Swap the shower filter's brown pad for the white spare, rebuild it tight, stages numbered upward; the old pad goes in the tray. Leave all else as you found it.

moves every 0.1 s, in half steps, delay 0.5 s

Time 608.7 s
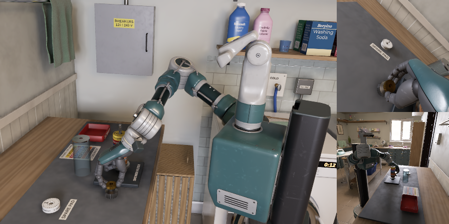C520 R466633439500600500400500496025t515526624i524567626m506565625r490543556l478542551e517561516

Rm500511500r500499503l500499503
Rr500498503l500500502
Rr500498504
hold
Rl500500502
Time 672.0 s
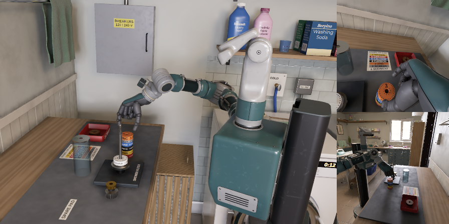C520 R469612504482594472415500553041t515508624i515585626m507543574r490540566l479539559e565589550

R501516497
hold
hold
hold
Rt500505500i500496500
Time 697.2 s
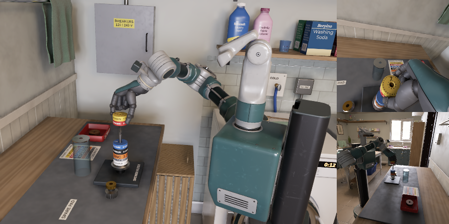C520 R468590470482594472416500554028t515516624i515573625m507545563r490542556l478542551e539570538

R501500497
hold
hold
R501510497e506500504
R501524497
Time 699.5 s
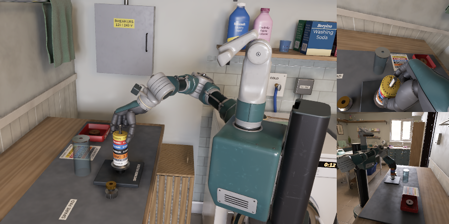C520 R468607470482594472416500554031t515513624i515574626m507545563r490543556l478542551e539578541

Rt500501500m499500506r500499503l500499503
R501490497m499499505r500500502
R501476497r500500502l500500502
R500458496502498499500m500500502r500500502
R501440491504496498500r500500502
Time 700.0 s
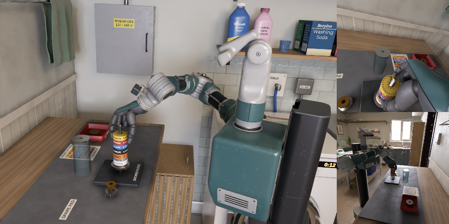C520 R468607470482594472416500554042t515507624i515584626m507544568r490541560l478540553e539578541

R498440475506490500500r500500502l501500502e488458481
R496456448510482498500
R494486429514476496500r500499501
R490514420516472496500r500499501
R492536423517468495500
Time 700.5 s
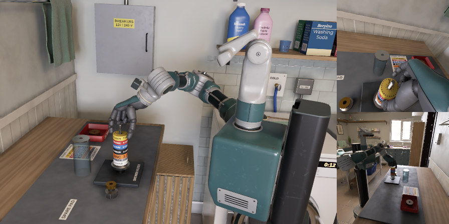C520 R468601469483595473415500553041t515509624i515585626m506543574r490541563l478539557e539576540

R494548429517468495500
R495556437516468498500
R496562443516466498500
R498574453517468495500
R497582462516470496500e471526477
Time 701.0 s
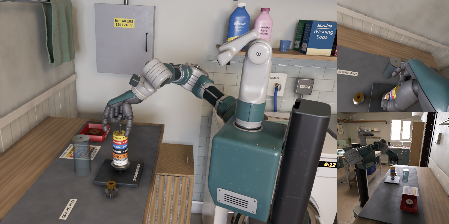C520 R466597455490598481407498536041t515509624i515585626m506544574r490540566l479539559e529568532

R499576472512476497500
R502556484508484499500
R501534493504492500500
hold
R501502497500500500500
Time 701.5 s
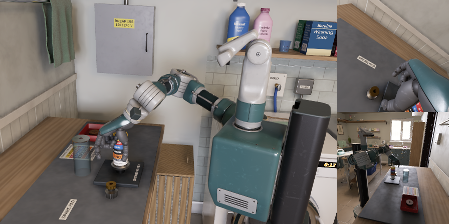C520 R465613441499600495400499507041t515509624i515585626m506544574r490540566l479539559e518572523

R501500497
hold
Ri500501500m500500501
Rt500495501i502506501m500501512
Rt500488500i505514500m499513534
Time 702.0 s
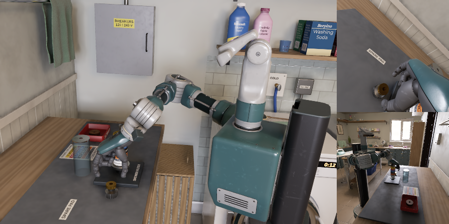C520 R465624439500600500400500496041t515509624i515585626m506544574r490540566l479539559e514577520

Rt500482499i506517499m499543548
Rt500484498i507514498m500558538
Rm501548517
Rm501527502
Rm501510499
hold
R501504497t500505501i500495501m500493500
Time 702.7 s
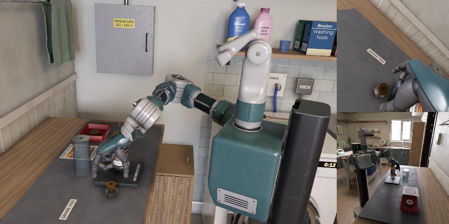C520 R465624439500600500400500496076t515494625i520601625m505567618r490540566l479539559e514577520

R503512497t500511501i500489501m500488500
R503524497t500515501i500488501m500488500
R502534495t500513500i500489500m500488500
R500536496t500512500i500489500m500488500
R501528497t500513500i500489500m500488500
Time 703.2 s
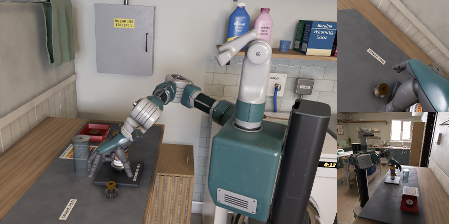C520 R465624439500600500400500496096t515488623i524606624m506606625r490540566l479539559e514577520

R501518497t500507500i500489500m500488500
Rt500505500i500496500m500495500
Rt500503500i500495500m500496500
Rt500503500
Rt500501500i500499500
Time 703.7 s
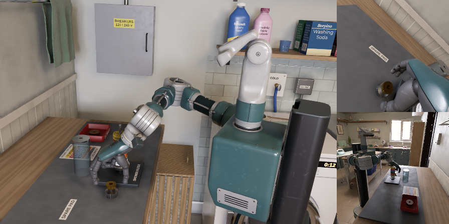C520 R465631439500600500400500497069t515505624i524589626m506588625r490540566l479539559e514581520

Rt500506499i500497499m500496499r500500499
Rt500504500i500494500m500495500r500500501
Rt500504500i500495500m500495500
Rt500503500i500496500m500496500r500500501
Rt500503500i500495500m500495500
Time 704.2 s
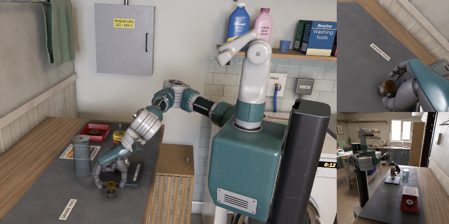C520 R465633439500600500400500496048t515515624i524578626m506578625r490540566l479539559e513582521

Rt500503500i500495500m500495500
Rt500503500i500495500m500495500
Rt500504500i500495500m500495500
Ri500495500m500495500
Rt499504500i500495500m500495500
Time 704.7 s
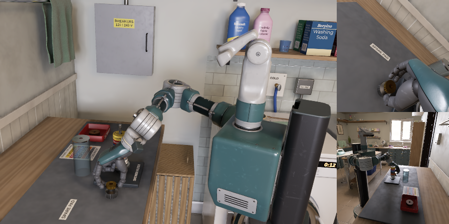C520 R465633439500600500400500496037t515520624i524572625m506571625r490540566l479539559e513582521

Rt499500500i500499500m500499500
Rt500507499i499497499m500498499r500500499
Rt502513497i499495498m500496498r500500497l500500497
Rt502517496i499492498m500493497
Ri499492498r500500497
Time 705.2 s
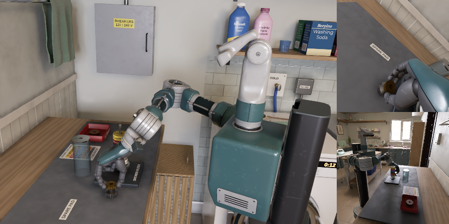C520 R465633439500600500400500496026t515524624i524565626m506564626r490540566l479539559e513582521

R501492497t502516496i499491497m500492497r500500497l501501498
R501480497r500500497l501501498
R500458500r500500497l501501498
R502432504i498491498r500500497l500500498
R503414512e521448509
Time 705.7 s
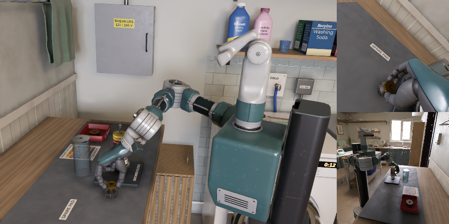C520 R465633439500600500400500496024t515525624i524564625m506563625r490540564l479539557e513582521

R503404523r500501497l500500498
R504404535
R504408546
R505414554r499501499l500501499
R506418560502500499500
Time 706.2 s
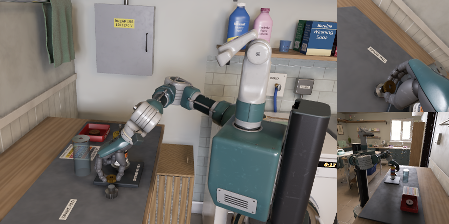C520 R465625439500600500400500497023t515525624i524564625m506563625r491540560l479541554e514578521

R506428567
R507438573r500501499
R506458567
R506482550
R503504529e525506518
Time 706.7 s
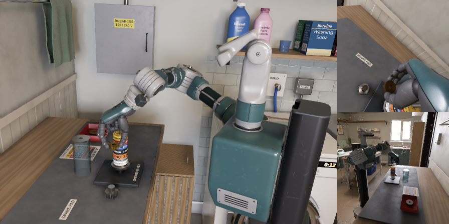C520 R466601450500600500400500496023t515525624i524564626m506563625r490541557l479541552e524567527

R500518511
R500518500
hold
R503502497
hold
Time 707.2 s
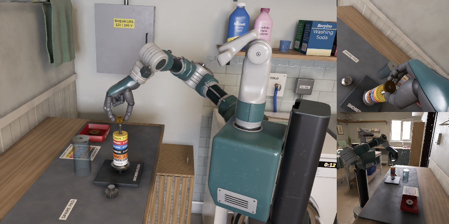C520 R468588468500600500400500497023t515525624i524564626m506563625r490542556l478541551e536567535

hold
hold
hold
R499502498496500500500
R497506499492500501500
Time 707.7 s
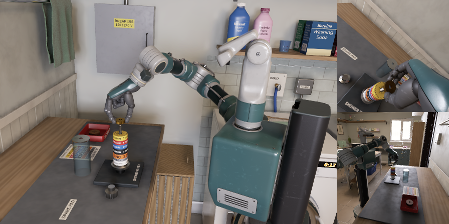C520 R468591469500600500400500497023t515525624i524564626m506563625r490542556l478541551e537567536

R497508499
R501508497496500502500
R502510495
R501510497500500500500
R501510497
R501510497
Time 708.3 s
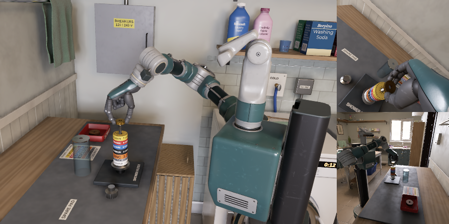C520 R468592469500600497400500496023t515525624i524564626m506563625r490542556l478541551e537569537

R500510496
R501510497
R501512497
R501512497
R500510496
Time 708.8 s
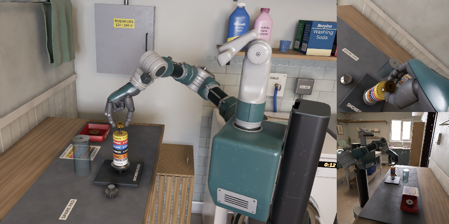C520 R468594469500600496400500496023t515525624i524564626m506563625r490542556l478541551e538571538

R501508497
R501510497
R501510497m499494498r500501499
R500510496
R501508497
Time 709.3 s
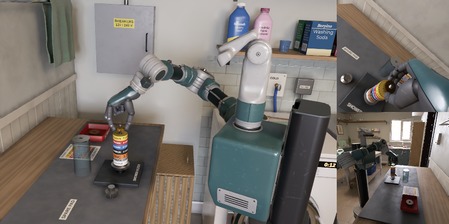C520 R468598469500600496400500496023t515525624i524564626m506562625r490542556l478541551e537573538

R501498497
hold
hold
hold
hold
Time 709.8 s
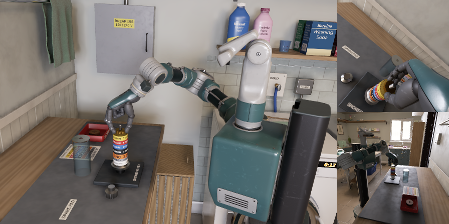C520 R468600469499600496400499496023t515525624i524564626m505562625r490543556l478541551e538574539

hold
R500500496502508499500
R500500496502516499500
R500500496502522499500
R500500496504528498500
R500500496504530498500
R500500496504530500500
R501500497504526500500
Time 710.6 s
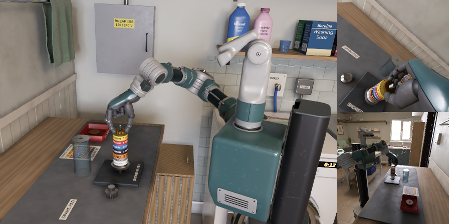C520 R468600469500600496400500500023t515525624i524564626m505562625r490543556l478541551e537573538

R500500496504520498500
R500500496502512499500
hold
Rt505516496i499491497
hold
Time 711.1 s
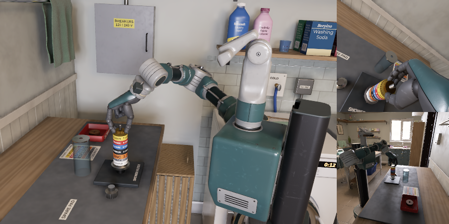C520 R468600469500600499402500522023t514525624i524564626m505562625r490543556l478541551e534569535

Rt503512497i499493498m500496498
Rt501504499i499498499m500499499
Rt499500500i500501500m500501500
Rt500499500i500501500m500501500
R501500497t500498500i500502500m500502500
